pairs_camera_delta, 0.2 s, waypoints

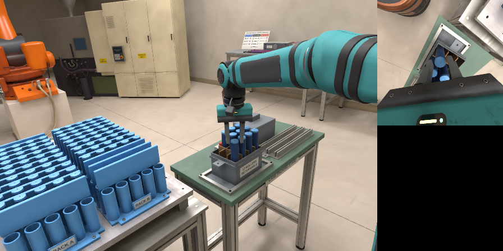R 157 47 871, 8 92 38, -99 5 9, 36. Camera 536, -8 -92 -38

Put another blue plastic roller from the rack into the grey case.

position x=-15 y=-42 z=-16 rotation rx=-0.1 ry=-0.4 rz=-0.2
